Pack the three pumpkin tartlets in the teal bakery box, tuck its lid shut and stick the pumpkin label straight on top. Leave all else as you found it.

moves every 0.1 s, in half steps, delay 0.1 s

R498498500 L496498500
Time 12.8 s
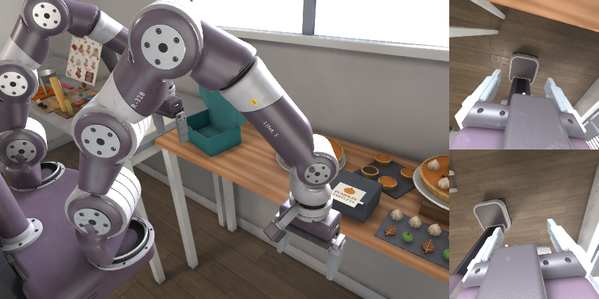C532 R529635352499600500578501437094e482526354 L449624462499600500577500436094e401525435

R498498500500496500500 L488498501
R496498500500488500500 L474498506
R496496500500478500500 L451500513
R496496500500470498500 L423500519
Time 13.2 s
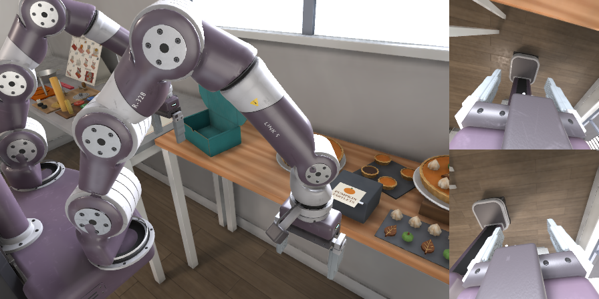C532 R529635352499600500583501444094e482526354 L444624463500600500577500436094e397523435

R496498498500466498500 L408498525
R496498498500466500500 L400498528
R498498500500466500500 L398498528
R500498500500464500500 L398498528
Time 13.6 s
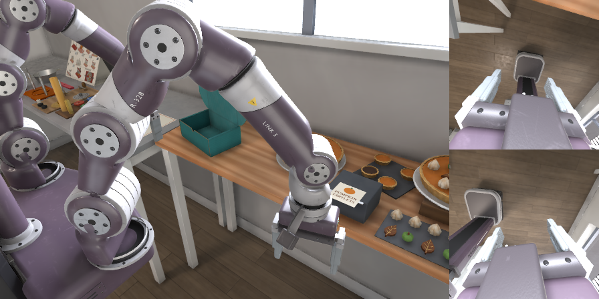C532 R529635352499600500595501468094e482526354 L424624469500600499577499436094e386520434

R498498500500464500500 L398500528
R498498500500466500500 L398500526
R496498500498466500500 L398498528
R496498498498464500500 L398498528
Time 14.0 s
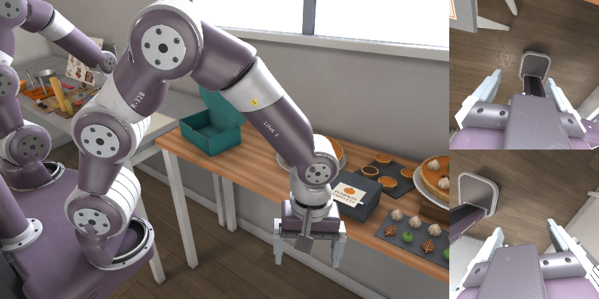C532 R529635352499600500600501498094e482526354 L400624475501600499577499436094e376518432

R498498500500464500500 L396500528
R500498500500466498500 L398500528
R498498500500466498500 L398500528
R498498498500466500500 L396498528
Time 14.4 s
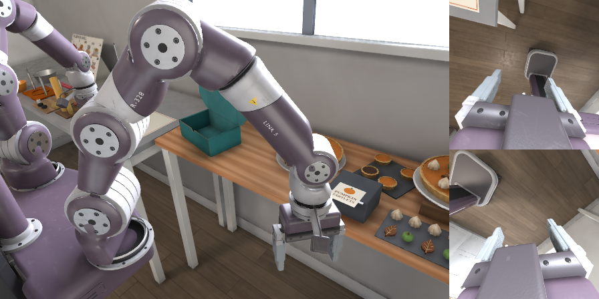C532 R529635352499600500598501521094e482526354 L381624481501600499577499436094e370518432

R498498498500466500500 L396498528
R498498500500464500500 L398500528
R498498500500464500500 L400500528
R500498500500466500500 L402498527
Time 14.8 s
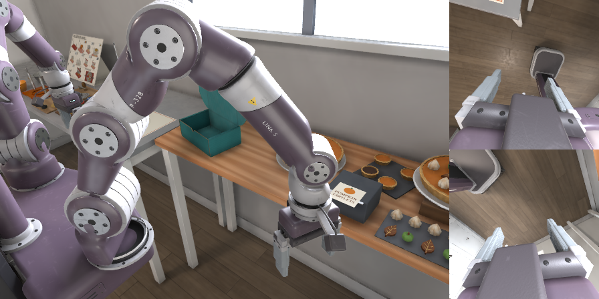C532 R529635352499600500588501547094e482526354 L360624486501600499577498436094e365519437

R500500500500470500500 L420498522
R498500500500478500500 L445498513500500504500
R500498498500486500500 L469500507
R500498498
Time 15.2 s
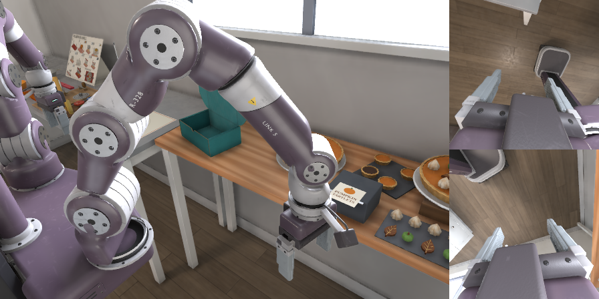C532 R529635352499600500579501562094e482526354 L347624490500600499577499436094e361520440

hold
L500498500
hold
hold
hold
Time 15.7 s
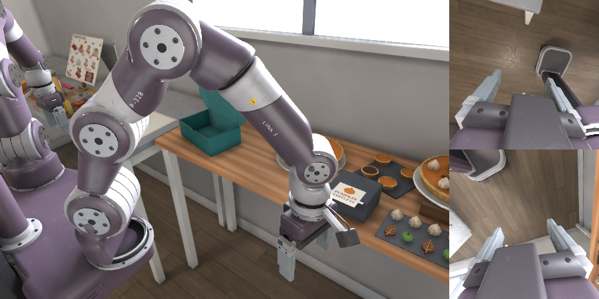C532 R529635352499600500578501562094e482526354 L347624490500600499577500436094e361520440

R498498500
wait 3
R500494498 L498494500
R500480498e500480500 L498480500e500480500
R498462500e500462500 L498464498e500462502
R498452500e498452500 L498452498e500452500
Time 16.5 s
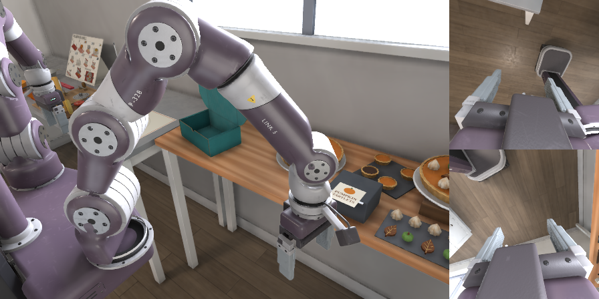C532 R529631352499600500579501562094e482522354 L347620490500600500577500436094e361516440

R498446498e496452500 L500448500e502454496
R498448498e496452500 L500448500e502454496
R500454500e498454500 L500454498e500454500
R500464500e506460501 L498464498e499458506
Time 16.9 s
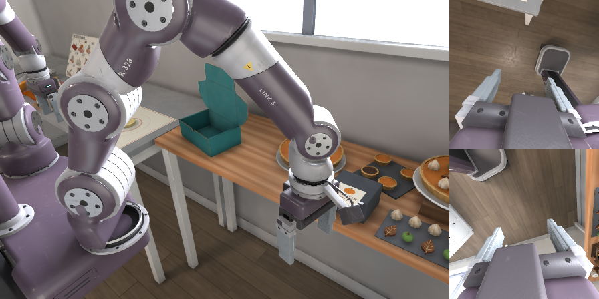C532 R529620352499600500579501562094e481512354 L347609490500600500577500436094e361505439

R500478500e508472499 L498480500e499472508
hold
hold
hold
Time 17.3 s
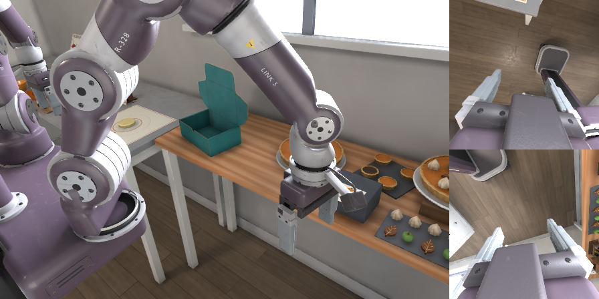C532 R529617352499600500578501562094e482508354 L347606490500600499577500436094e361502440

R498498498
hold
B503499500
B510498500
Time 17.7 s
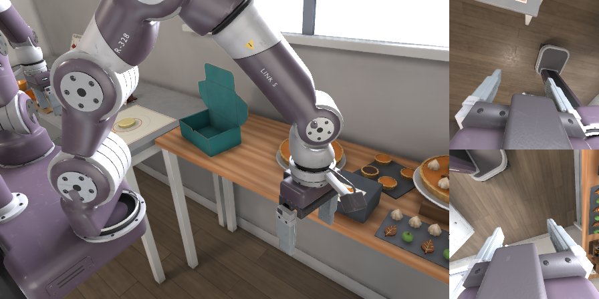C532 R529617352499600500579501562094e482508354 L347606490500600499577500436094e361502441

B521496499
B531493499
R509502507498500500500 B540491499
B548489498
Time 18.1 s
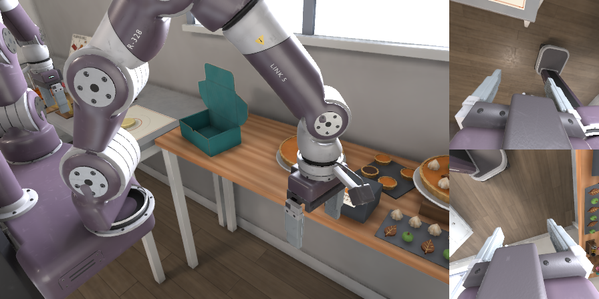C532 R539617360500600500579501562094e492508362 L357606498500600500577500436094e371502449

B555488498
B560486498
B563486498
B565486498
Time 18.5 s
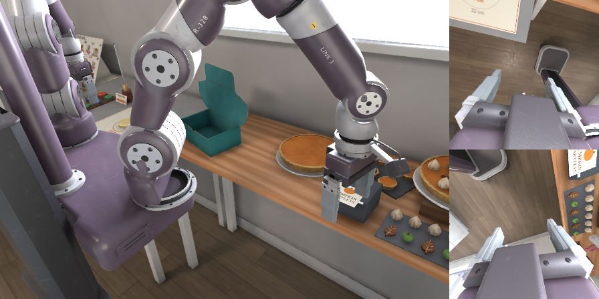C532 R557617373500600499579501561094e513508377 L376606512500600500576500435094e393502465

B565486498
B563486498
B560486498
B555488498
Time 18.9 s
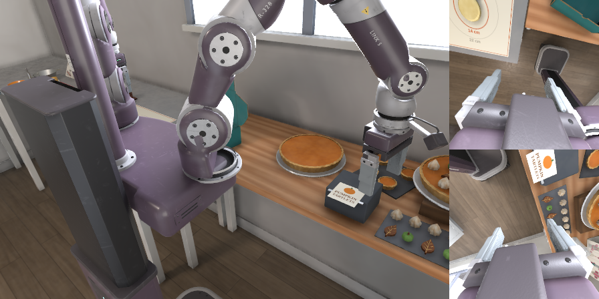C532 R580617390499600499579501561094e535508394 L400606530499600499576500435094e415502482

B548489498
B539491498
B531493499
B521496500
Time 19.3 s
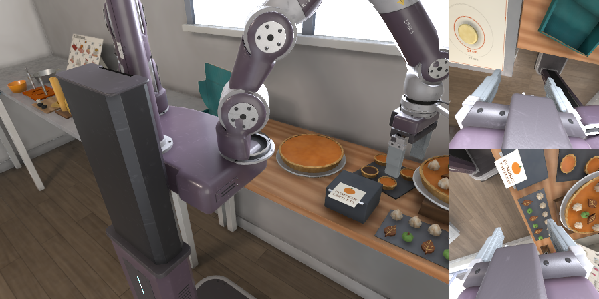C532 R598617402499600499580501560094e550508405 L418606544499600499576500435094e431502493

B510498500
hold
hold
hold
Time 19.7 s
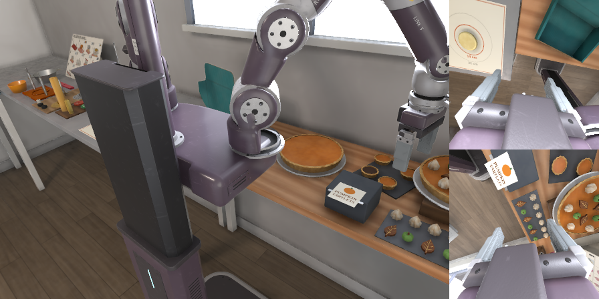C532 R599617403499600499580501560094e552508406 L420606545500600499576500435094e433502495

hold
hold
hold
hold
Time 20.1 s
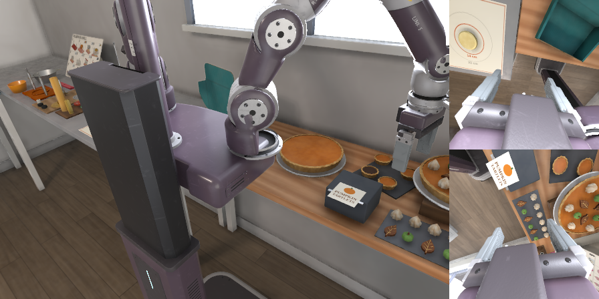C532 R599617403499600499580501560094e552508406 L420606545500600499576500434094e433502495

hold
R501502512502500500474
R509510531502502502500
R520518558504504502500
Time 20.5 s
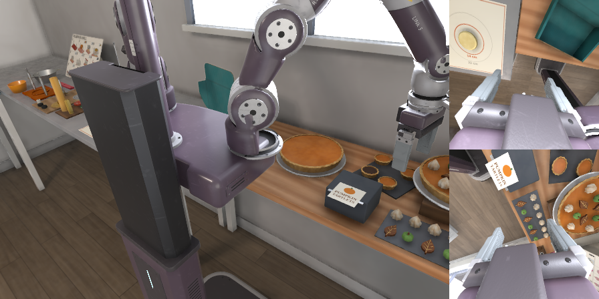C532 R600618406499600500580501560068e554509408 L420606545500600500576500435094e433502495

R526524582506506503500
R529530592506506503500
R529530596508506503500
R529530598508506503500
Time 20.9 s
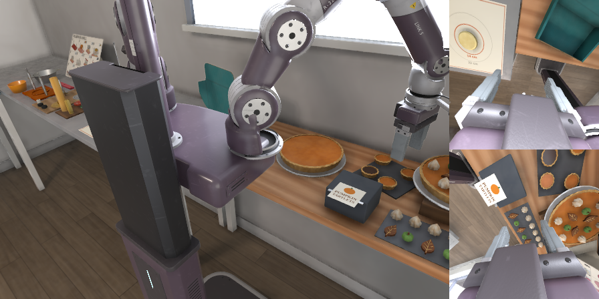C532 R606624426496600504583501556068e561515416 L420606545500600499576500434094e433502495

R529530598508506503500
R529530598510506501500
R529530598510506501500
R529530598508506503500
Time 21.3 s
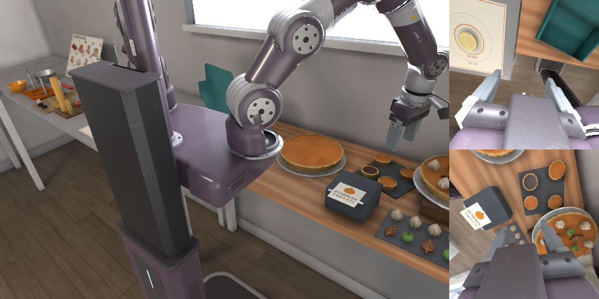C532 R612631447494599509585500553068e569525427 L420606545500600499576500435094e433502495

R529530598508506503500
R531530597510506501500
R529534594510506501500
R526550584508506503500
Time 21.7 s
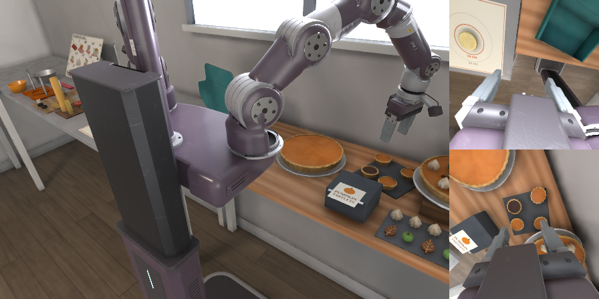C532 R618637466492599514587500549068e575538437 L420606545500600499576500435094e433502495

R523566570506506501500
R517580547506504499500
R508586525
R503570510
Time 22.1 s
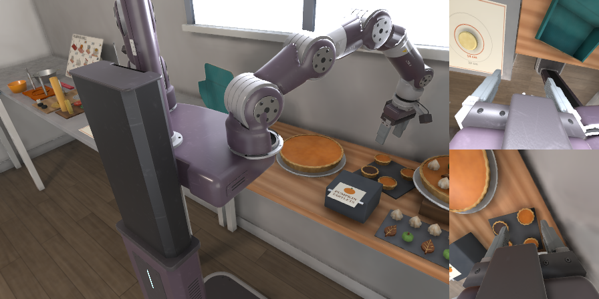C532 R622653479490598517589501546068e580556444 L420606545500600499576500434094e433502495

R500544500
R498520498
hold
hold
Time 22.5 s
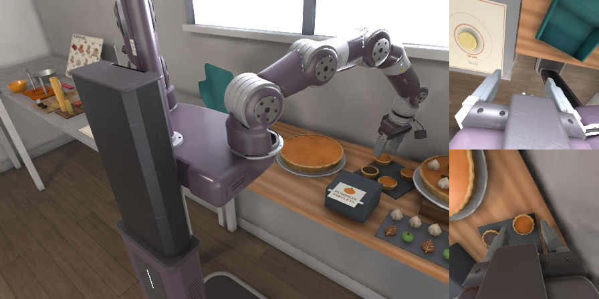C532 R622662480491598518589500546068e580560444 L420606545500600499576500435094e433502495

R500498498
hold
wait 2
R500498496
hold
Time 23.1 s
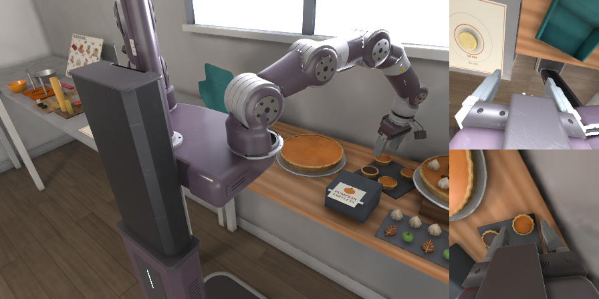C532 R622662480491598518589500546068e580560444 L420606545500600499576500435094e433502495

hold
hold
R496508498
R494520497
R493530495
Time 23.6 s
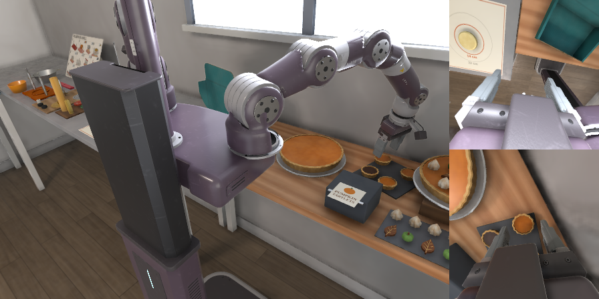C532 R622663479491598518589500546068e581562444 L420606545500600499576500435094e433502495

R496536496500500500497
R498532498
R498524498
R498512498502500500497
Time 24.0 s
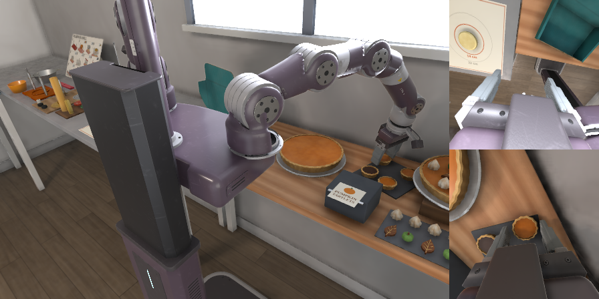C532 R621670479490598518589500546065e581568444 L420606545500600499576500435094e433502495

hold
hold
R498500498500500500497
hold
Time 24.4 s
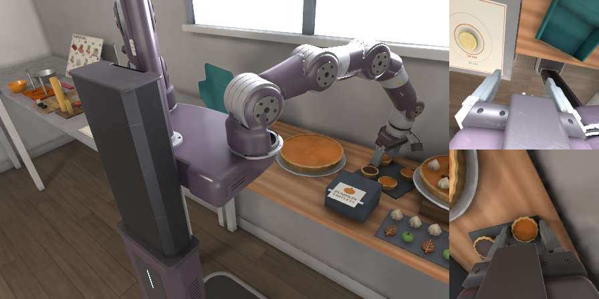C532 R621671479490598519589500546059e581568444 L420606545500600499576500435094e433502495

R498500498500500500497
hold
R500500500500500500497
hold
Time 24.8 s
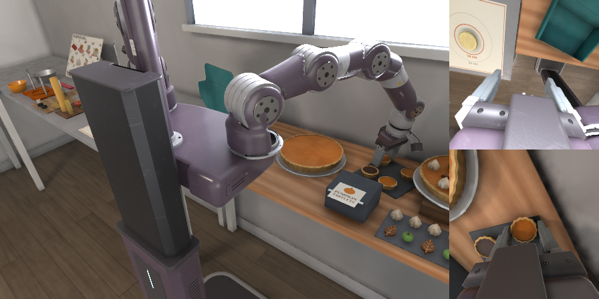C532 R621671479490598518589500546053e581568444 L420606545500600499576500435094e433502495

hold
R500500498500500498497
hold
hold
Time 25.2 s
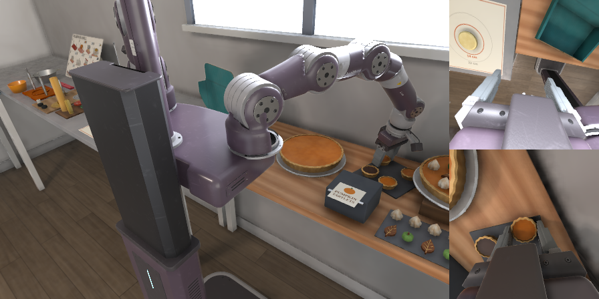C532 R621671479491598518589500546051e581568444 L420606545500600499576500435094e433502495

hold
R498482498
R498462498
R500432500500500500497
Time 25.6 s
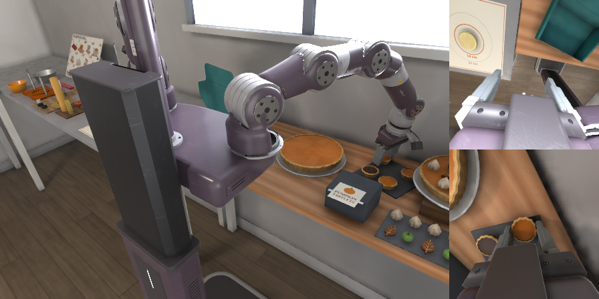C532 R621666479491598518589500546050e581564444 L420606545499600499576500435094e433502495

R496408500500500500496
R484398500500500500509
R466406503500500502497
R436436508498500504500
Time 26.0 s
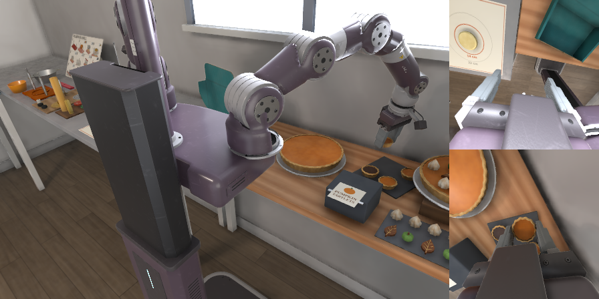C532 R616646480491598519589499546045e576547443 L420606545499600499576500435094e433502495

R409466511497500506500
R401486512493500509497
R436494508
R478498502498500504497
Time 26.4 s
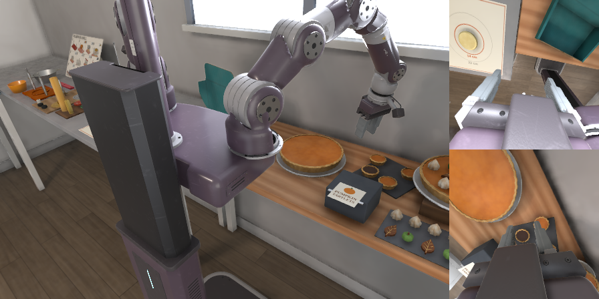C532 R601644482487598515589504546039e568537446 L420606545500600499576500435094e433502495

hold
R502500496500498502497
hold
R498498498500500500497
